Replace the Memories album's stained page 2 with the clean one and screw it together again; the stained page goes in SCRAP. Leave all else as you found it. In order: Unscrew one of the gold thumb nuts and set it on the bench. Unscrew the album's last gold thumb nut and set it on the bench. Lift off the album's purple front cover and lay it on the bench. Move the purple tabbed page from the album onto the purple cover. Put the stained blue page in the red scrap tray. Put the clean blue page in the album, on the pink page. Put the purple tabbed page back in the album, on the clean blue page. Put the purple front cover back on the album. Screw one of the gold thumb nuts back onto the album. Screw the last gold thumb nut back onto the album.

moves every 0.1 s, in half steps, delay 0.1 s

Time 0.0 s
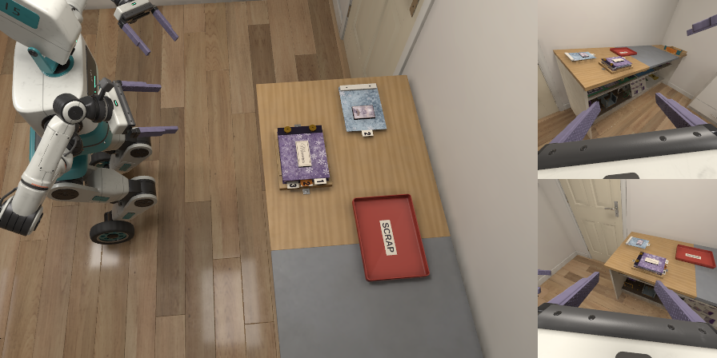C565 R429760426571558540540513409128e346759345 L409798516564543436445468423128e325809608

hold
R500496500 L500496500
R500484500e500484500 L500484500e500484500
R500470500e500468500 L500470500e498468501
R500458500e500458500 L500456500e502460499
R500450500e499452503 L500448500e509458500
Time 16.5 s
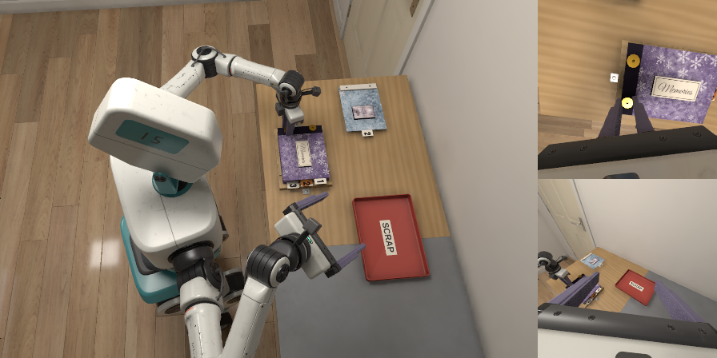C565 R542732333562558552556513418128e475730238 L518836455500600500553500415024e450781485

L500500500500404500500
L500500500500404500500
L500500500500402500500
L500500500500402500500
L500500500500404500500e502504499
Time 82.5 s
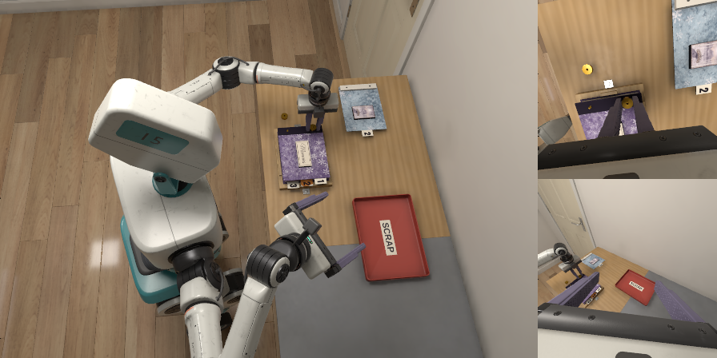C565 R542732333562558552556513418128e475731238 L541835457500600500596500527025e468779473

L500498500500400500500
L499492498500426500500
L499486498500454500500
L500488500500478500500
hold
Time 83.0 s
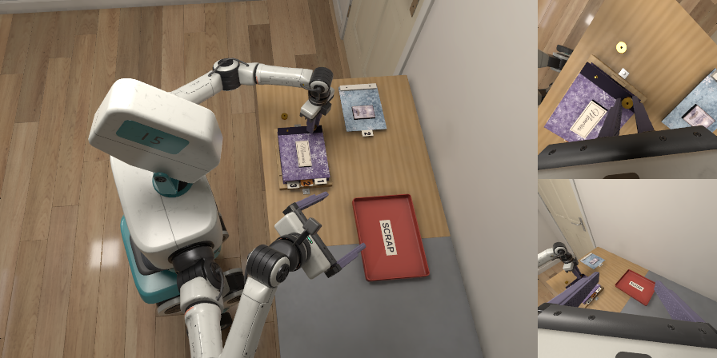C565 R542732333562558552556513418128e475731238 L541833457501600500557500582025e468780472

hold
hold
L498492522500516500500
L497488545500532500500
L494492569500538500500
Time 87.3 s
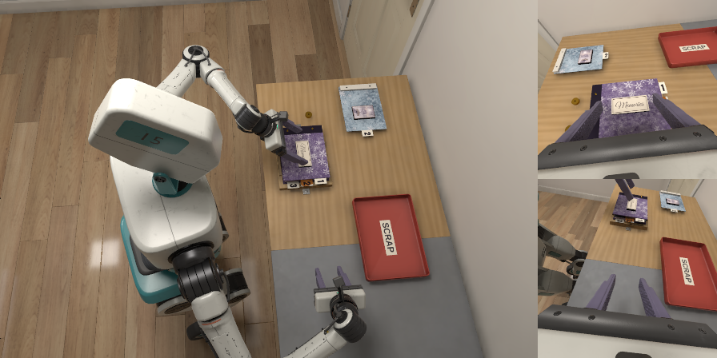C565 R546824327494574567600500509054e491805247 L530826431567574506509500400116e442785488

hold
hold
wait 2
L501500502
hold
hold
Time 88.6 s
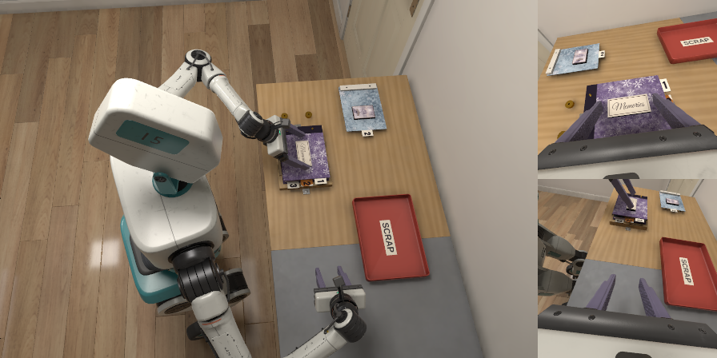C565 R546824327494574567600500509054e491805247 L534833431567574506509500400116e443789486

hold
hold
L500500500500500500460
L500500500500500500460
L500500500500500500460
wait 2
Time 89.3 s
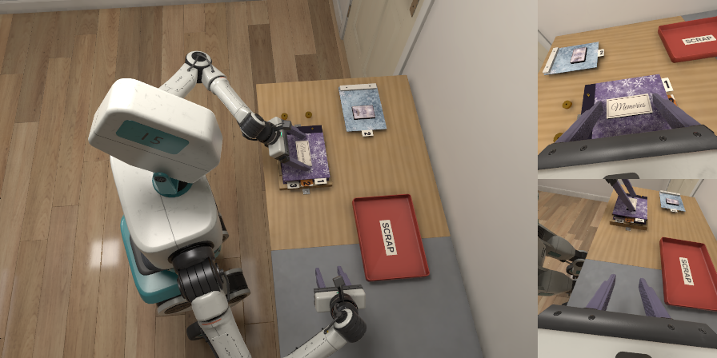C565 R546824327494574567600500509054e491805247 L534834431567574506509500400100e442789486

L500500500500500500460
L500498500500500500490
L500498500500500500490
L500498500500500500490
hold
L500500500
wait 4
L499500498
hold
hold
hold
L500492500
L500482500
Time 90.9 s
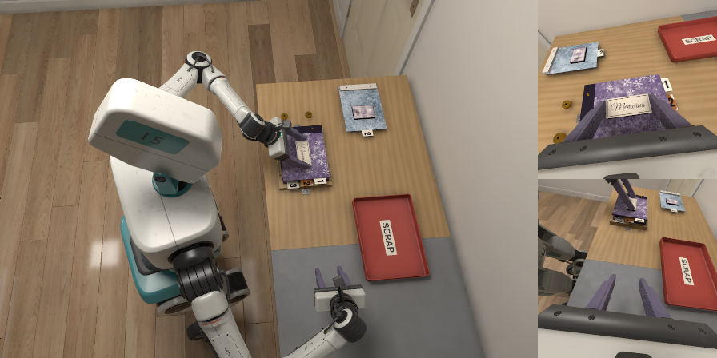C565 R546824327494574567600500509054e491805247 L534834431567574506509500400099e443789486

L500474500
L500472500
L500482500
hold
hold
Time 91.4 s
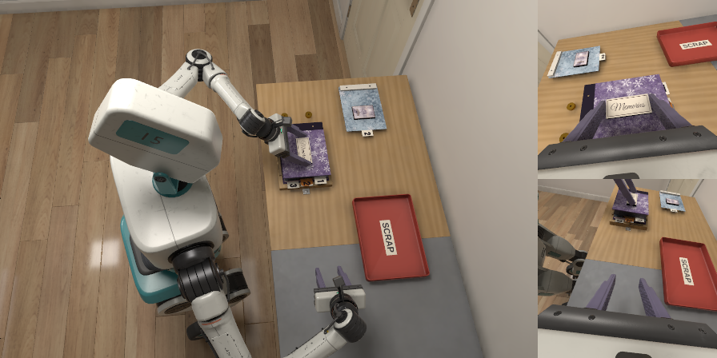C565 R546824327494574567600500509054e491805247 L534829431567574506509500400099e443787487

hold
L501500472
L504500444
R502500499 L508500421
L509500407
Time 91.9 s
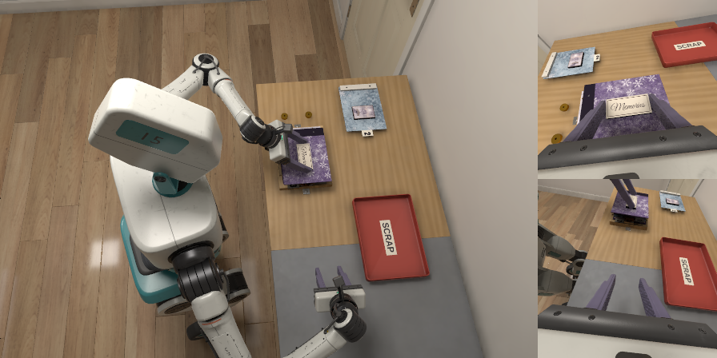C565 R546823327494574566600500509054e491805247 L535829420567574506509500400099e453790481

L510498400e583514435
L510498400e580508428
L508498400
L508500400e569496420
L507500399e570464427
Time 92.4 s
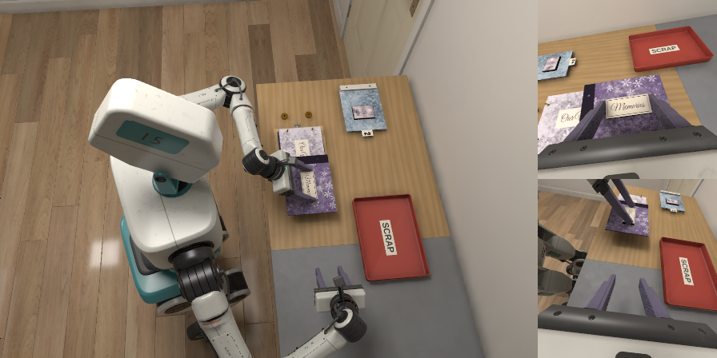C565 R546823327494575566600500509054e491805247 L537829392567574506509500400099e474792460

L508498400e565452422
L508498400e555454416
L507506403498502501500e545456415
L508532421e529476430
L507558444e512510446
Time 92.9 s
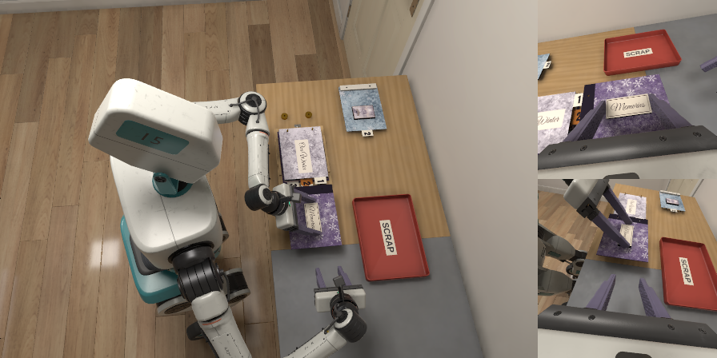C565 R546823326494574566600500509054e491805247 L540832366567574506509500400099e489781437

L501564472
L498558492
L500542500
L501526502500500500517
L498512501
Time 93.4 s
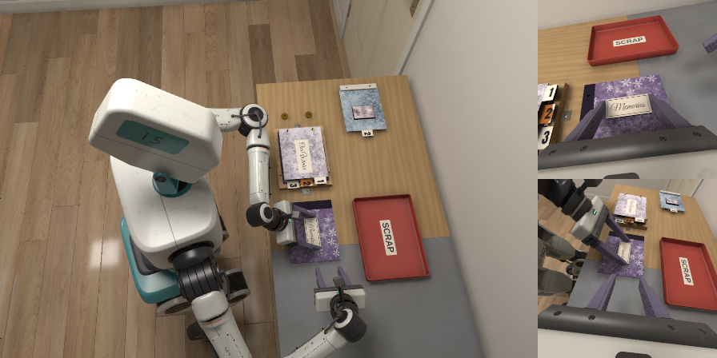C565 R546823327494574567600500509054e491805247 L540845363567574506509500400099e488787433

hold
hold
hold
hold
L496472502
R500500504 L493446508500500500460
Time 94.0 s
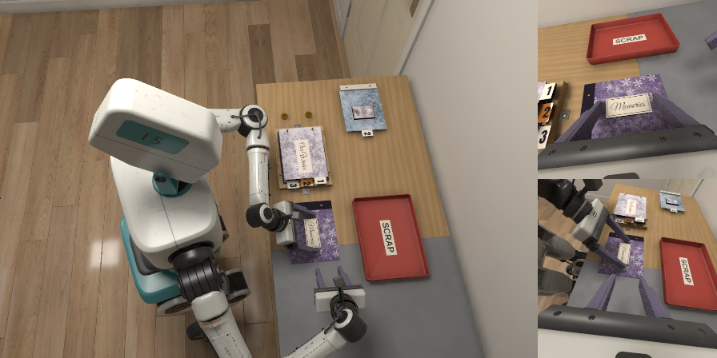C565 R546823327494574567600500509054e491805247 L540843363567574506509500400116e488786434

R501502527 L505442536500500500460
R500504555 L523450565500500500460
R498504578 L534460581500500500463
R500506593e544522544 L537468587
R501506599e547528559 L539476590
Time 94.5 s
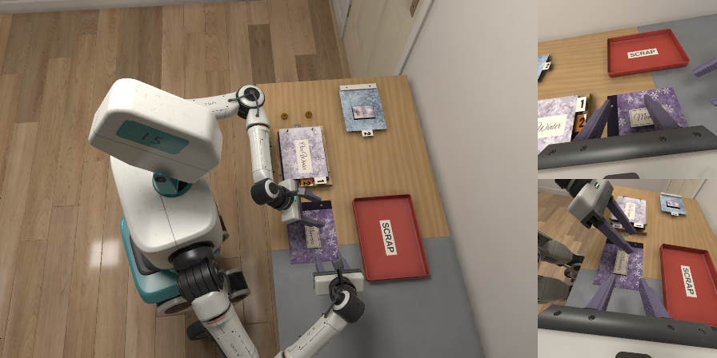C565 R546825343494575566600500509054e499807254 L545830380567574505509500400076e485779450

R499506600e546526564 L541484594501500497500
R498506598e542524566 L541492594
R501506599e539524572 L540498592
R501506599 L540498592
R499506600 L540500592
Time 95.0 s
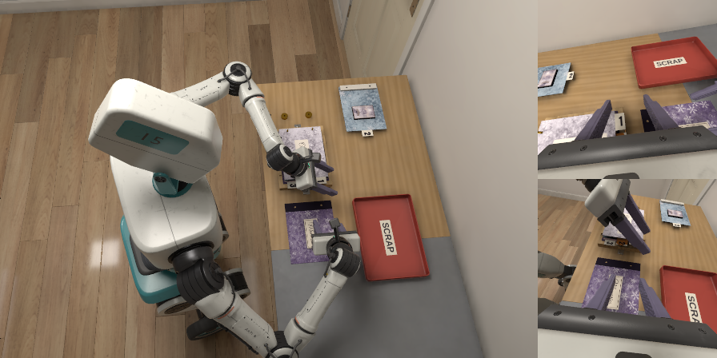C565 R546827371494575566600500509054e512813274 L557828406568574506508500400074e474775467

R498506598 L541500594e464488542
R500506598 L541502594e467486536
R500508598 L540504592
R500506593 L538508593501500497500
R499504575 L540510592
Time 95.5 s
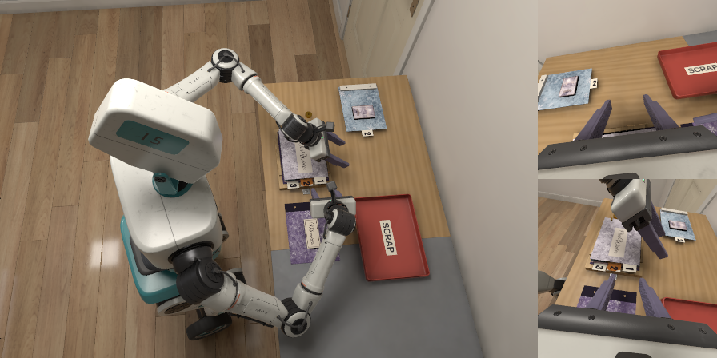C565 R546828398494575566600500509054e519815296 L568829432568573506508500400074e465773477

R500504552 L540510592
R501502527 L540510592
L539510590
L540510592
L540510592
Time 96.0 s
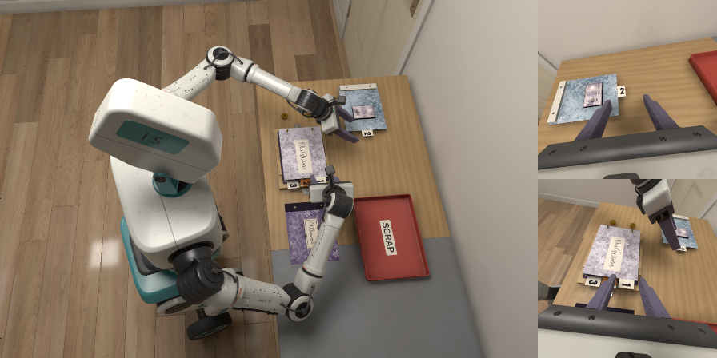C565 R546829406494575566600500509054e520815302 L579832458568573506508500400074e463774478

L539510590501500497500
L537510587
L530508570
L522506550
L511502526
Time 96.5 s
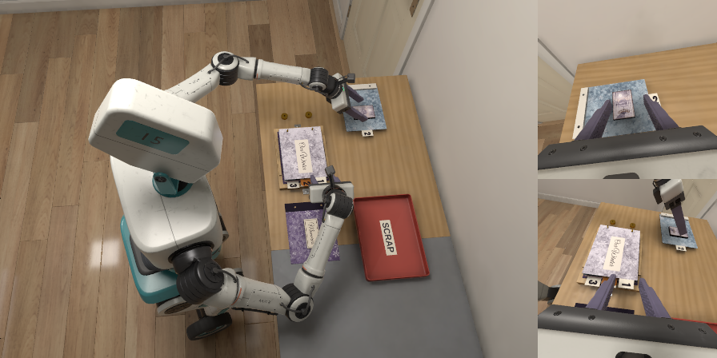C565 R546829405494574567600500509054e520815302 L588834479569572505508500400074e467777474

hold
L501500502
hold
hold
R499520507 L507520501
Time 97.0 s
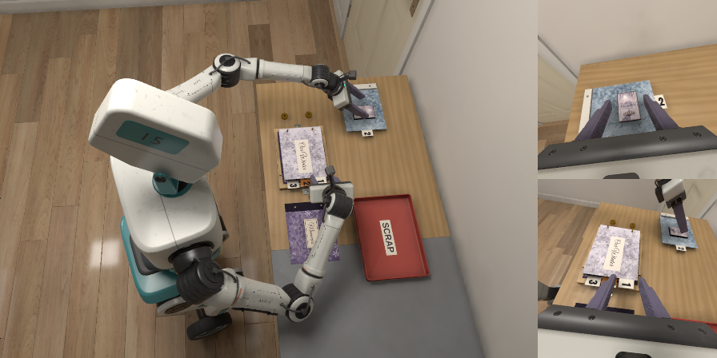C565 R546829405494574567600500509054e520815302 L589834480569572506508500400074e468777474

R499538514 L514538501
R500538516e485518510 L515538503
R499528514 L513526502
R499516507 L506514499
L502506499
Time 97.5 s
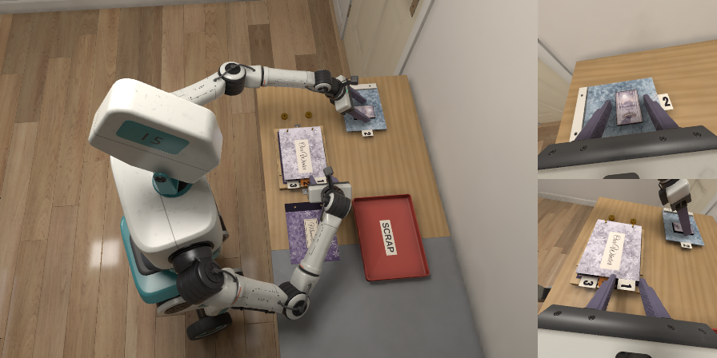C565 R546837409494574566600500509054e517818304 L592842480569572506508500400074e472781468

hold
R500498500500500500460 L499500503500500500460
R500500500500500500460 L501498502500500500460
R500500500500500500460 L500500500500500500460
hold
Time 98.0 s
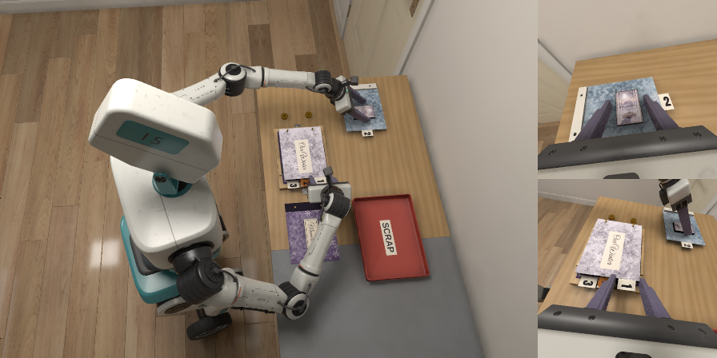C565 R546837409494574567600500509053e517818304 L592842480569572506508500400058e472781468

L500500500500500500460
R500500500500500500490 L500500500500500500490
R500500500500500500490 L500500500500500500490
R500500500500500500490 L500500500500500500490
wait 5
R500490500 L500490500
R500482500 L500480500
R500472500 L500470500
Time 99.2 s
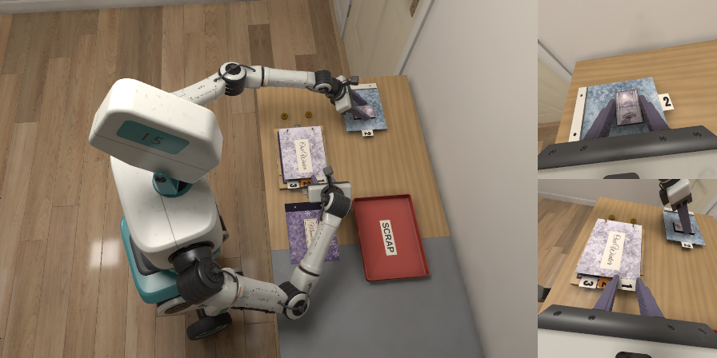C565 R546835409494575566600500509039e518817304 L592840480569572506508500400055e472780469

R500470500 L500470500
R500480500 L500480500
hold
hold
hold
R502500474 L492474502
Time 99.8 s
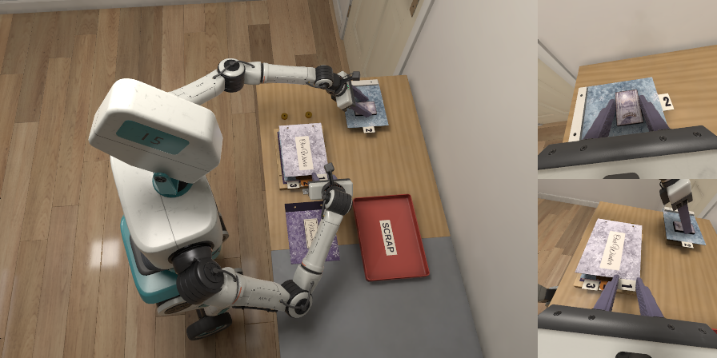C565 R546831409494575566600500509039e519815304 L592836480569572506508500400055e471778470

R504500444 L478450505
R505500420 L445454511e444468557
R507500408501500502500 L414478517
R508500400 L400494521
R508500400e472496422 L398498521
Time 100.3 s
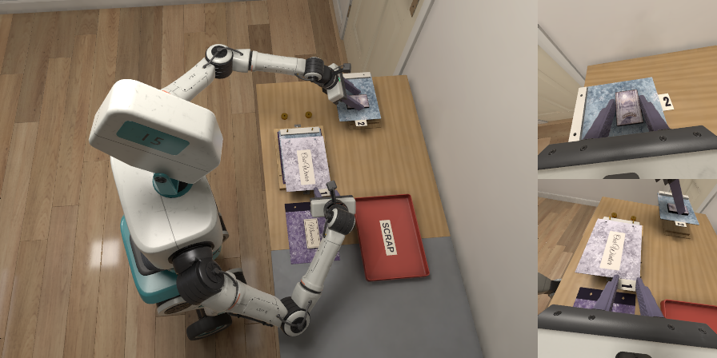C565 R547831390494574567600500509039e516816285 L578828484569572506509500400055e454772485

R508500400e469494426 L398500521
R506500401 L396502521
R508502400 L396504521
R509500402 L398502521
R509500402 L399500522
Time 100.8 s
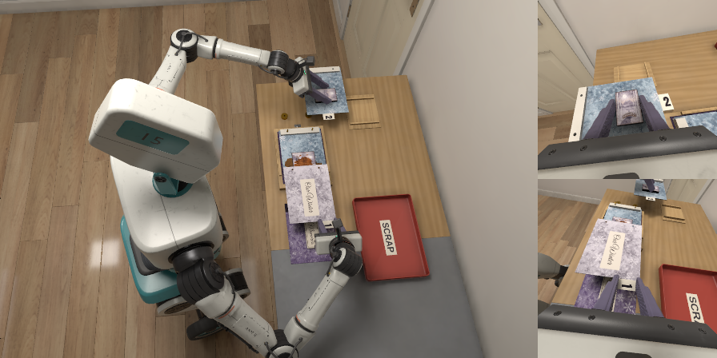C565 R549831362494574567600500509039e506812264 L549828489569572506509500400055e425771494

R507504403500502500500e458478438 L402500520
R508522412e455486449 L420500515
R505540429e459494465 L445502511
R503552460498500501500 L472502508
R502556487
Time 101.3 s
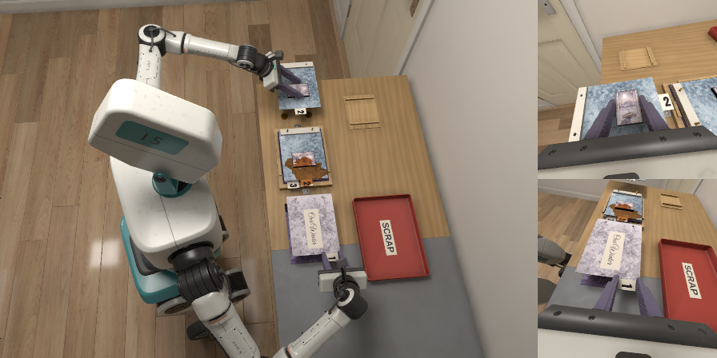C565 R551837339495574567600500508039e495809252 L528827494569572506508500400055e407769495

R502542499
R500524500500500500515
R498512501
hold
hold
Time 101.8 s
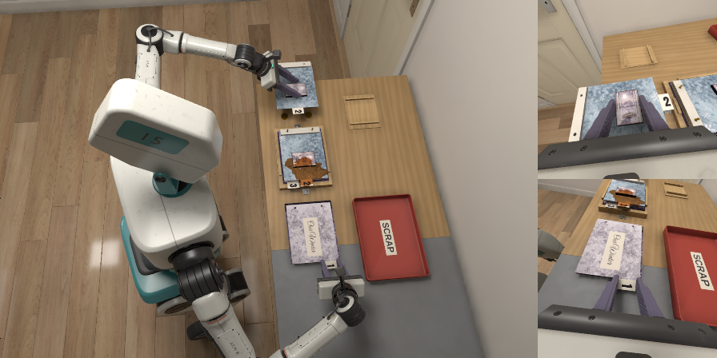C565 R551845338494574567600500508049e494811253 L528827494569572506508500400055e407769495

hold
hold
R500472496
R500448500500500500540
R491450534499500498540
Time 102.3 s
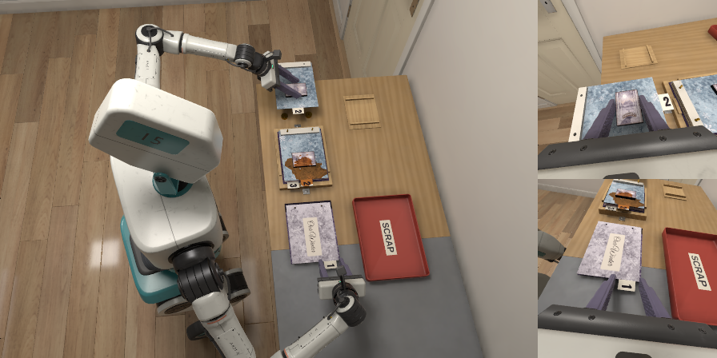C565 R551839338494574567600500508075e495808252 L528827494569572506508500400055e407769495

R484466572497500499521
R481478592e541522551
R479484597e539528561
R479488597e537526564
R480488599
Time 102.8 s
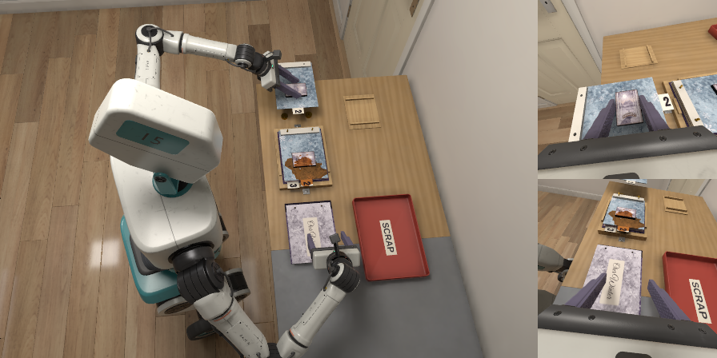C565 R546833362495575566600500508096e506813265 L528827494569572506508500400055e407769495

R480488599500500500500
R479488597
R479488597500500500500
R479490597
R479492597e521508586
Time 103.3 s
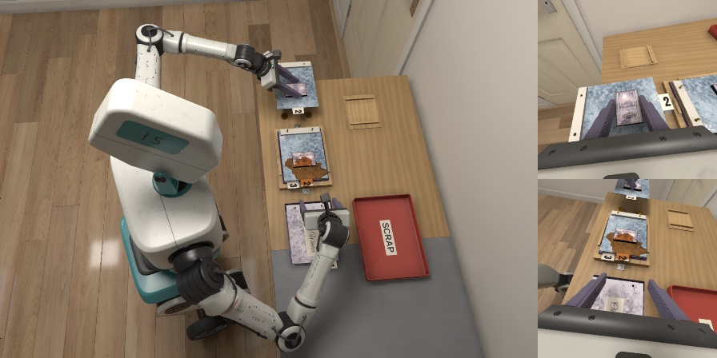C565 R540830390494576565600500508096e516816287 L528827494569572506508500400055e407769495

R479492597500500500500e516506589
R479496597
R479498597
R481500596500500500500
R481500592
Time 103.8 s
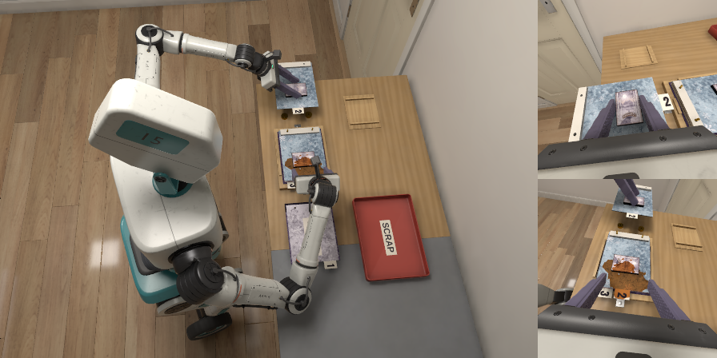C565 R535829417494576564600501509096e519815311 L528827494569572506508500400055e407769495

R483500575
R489498551
R496498527e495498525
Re494504510
R499502498499500498500
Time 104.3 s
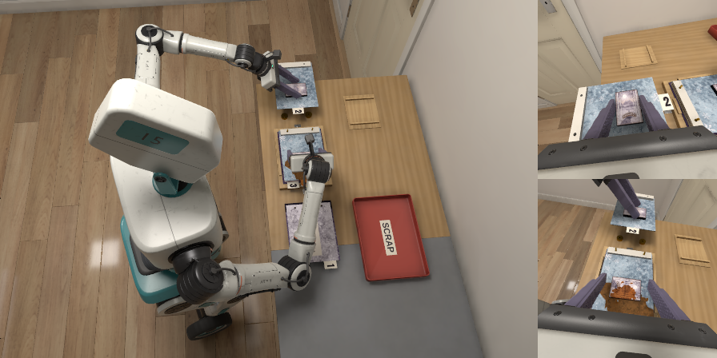C565 R532829429494576564600501509096e519813322 L528827494569572506508500400055e407769495

R499500498
hold
R501502502
R501520506
R500536513501498502500
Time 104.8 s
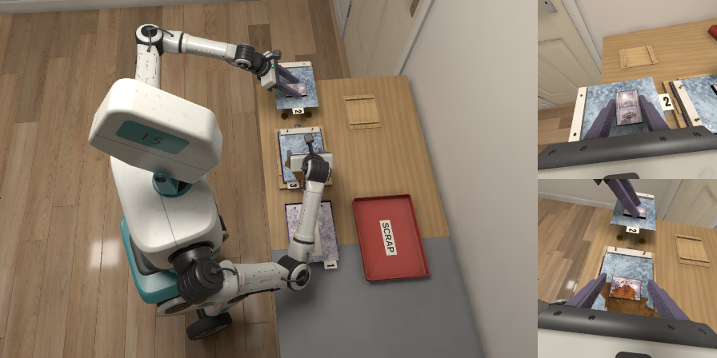C565 R532831430495577564600500509096e518814322 L528827494569572506508500400055e407769495

R499536514
R498528513
R499516507
hold
hold
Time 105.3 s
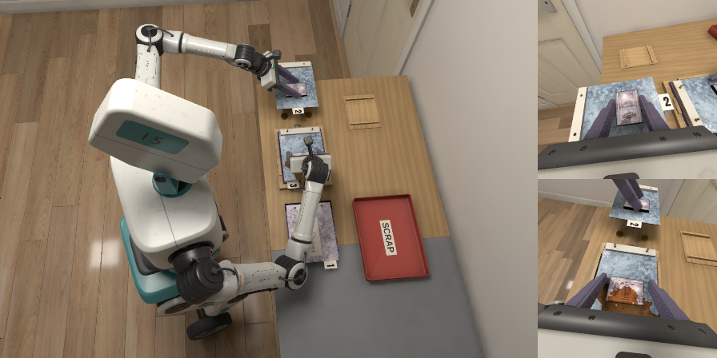C565 R532837432493576564600501510096e517816323 L528827494569572506508500400055e407769495

R499500498500500500460
R500500500500500500460
R500500500500500500460
R500498500500500500460
R500498500500500500490
R500500500500500500490
R500500500500500500490
